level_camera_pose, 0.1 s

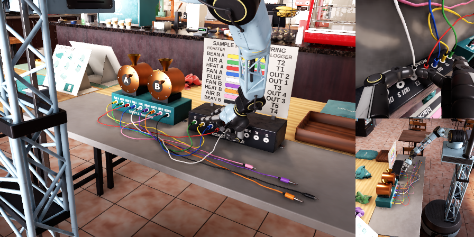R 215 531 1223, -19 77 60, -69 -55 48, 4, tips 0 -16 159, 30 104 173, 0 11 161, -30 95 176. Base. Camera 586, 1 36 93, 100 -3 0
R554633556481577560431445548004t500500500i500500500m500500500r500500500 B500500500

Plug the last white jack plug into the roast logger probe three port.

R554633557481578560431446548000t500516490i500503498m500477485
